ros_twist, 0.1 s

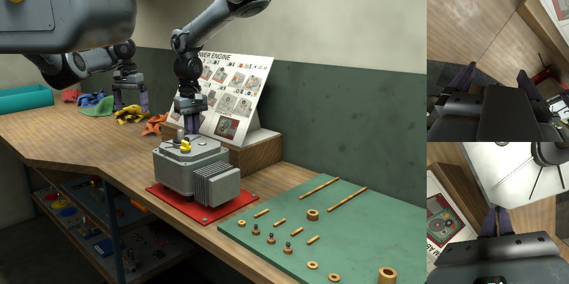R 510 -38 145, 0 0 -100, -77 64 0, 12. L 591 229 193, 0 0 -100, 0 -100 0, 94. Base. Camera -512 -499 521, 88 34 -34, 34 -94 -4

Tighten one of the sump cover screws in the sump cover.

right_twist: {linear: {x: 0.005, y: -0.009, z: 0.003}, angular: {x: 0.00, y: -0.01, z: -0.99}}
right_gripper: {position: 0.007}
left_twist: {linear: {x: 0.000, y: 0.000, z: 0.000}, angular: {x: 0.00, y: 0.00, z: 0.00}}
left_gripper: {position: 0.094}
cmd_vel: {linear: {x: 0.000, y: 0.000}, angular: {z: 0.00}}
